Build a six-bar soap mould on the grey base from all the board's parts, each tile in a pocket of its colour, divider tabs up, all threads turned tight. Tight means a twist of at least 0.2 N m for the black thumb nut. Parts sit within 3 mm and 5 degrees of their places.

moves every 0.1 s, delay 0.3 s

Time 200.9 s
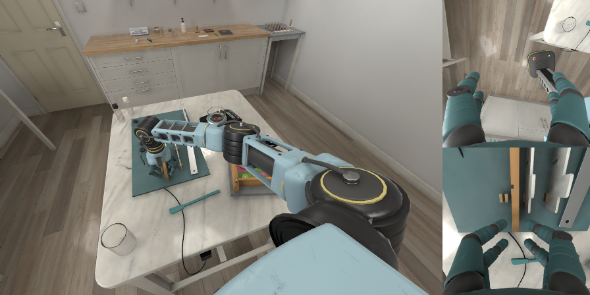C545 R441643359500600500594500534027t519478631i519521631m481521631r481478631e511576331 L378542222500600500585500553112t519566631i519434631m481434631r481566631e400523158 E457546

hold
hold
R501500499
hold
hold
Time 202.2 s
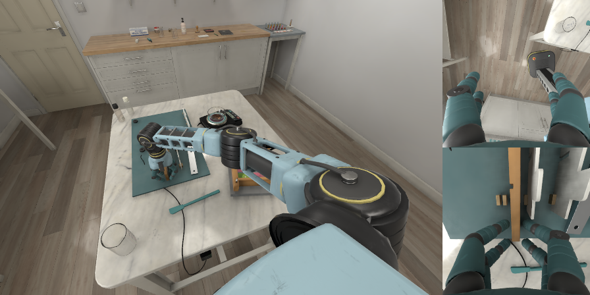C545 R441649359500600500594500534019t519483631i519517631m481516631r481483631e510578329 L378542222500600500585500553112t519566631i519434631m481434631r481566631e400523158 E457546

Rt499500500i500499500m500494500r500505500
Rm500494500r500505500
Ri500500499r500505500
Rr500505500
Rt500510496i500485494m500487493r500512494
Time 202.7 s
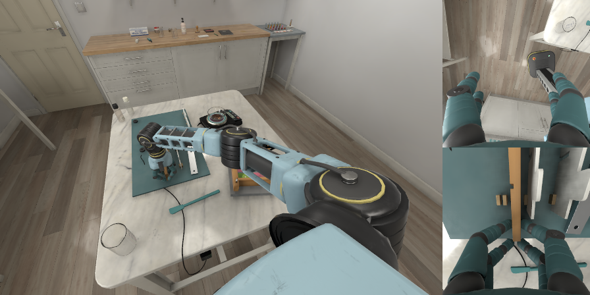C545 R441649359500600500594500534010t519488632i519513632m481508631r481489631e510578329 L378542222500600500585500553112t519566631i519434631m481434631r481566631e400522158 E457546

Rt501519491i500472485m500474483r500525484
Rt501525486i500464476m500465473r500533475
Ri500465477
Rt500523487
Rm500467475
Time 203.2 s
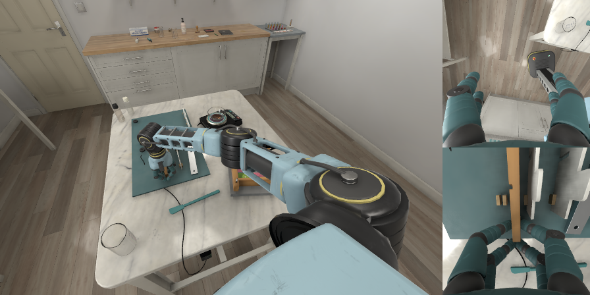C545 R441649359500600500594500534007t518489631i519511631m481504631r481494631e510578329 L378542222500600500585500553112t519566631i519434631m481434631r481566631e400523158 E457546

hold
hold
R503499495
R505499490
R508499483
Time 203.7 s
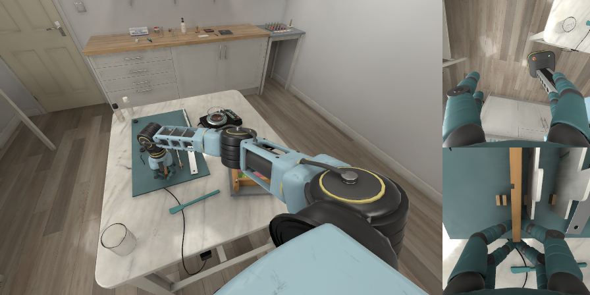C545 R441649359500600500594500534006t519490630i519511631m481504631r481495630e510578329 L378542222500600500585500553112t519566631i519434631m481434631r481566631e400523158 E457546

R510499477
R512499474
R511499473
R511499475
R509499478
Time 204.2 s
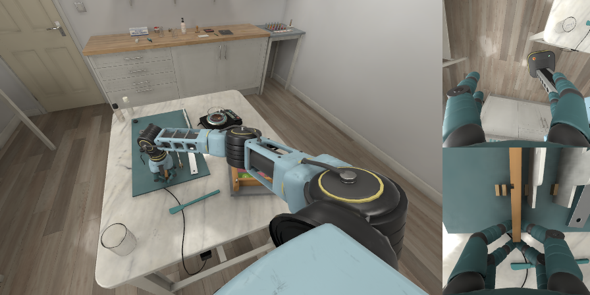C545 R442649354500600500594500534006t519490630i519511631m481504631r481495630e514579330 L378542222500600500585500553112t519566631i519434631m481434631r481566631e400523158 E457546

R508499482
R506500486
R505500491
hold
hold
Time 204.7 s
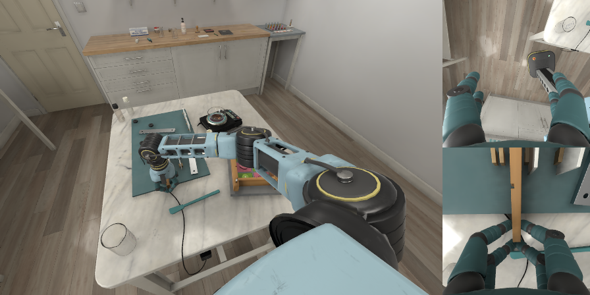C545 R446649344500600501594500534006t519490630i519511631m481504631r481495630e521581332 L378542222500600500585500553112t519566631i519434631m481434631r481566631e400522158 E457546

Ri501465477
hold
Ri501465476
Rt500512495i501480490m500482489r500517490
Rt500501500i500501500m500501500r500501500
Rt500498500i500502500m500502500r500498500
Rt500496500i500504500m500504500r500496500
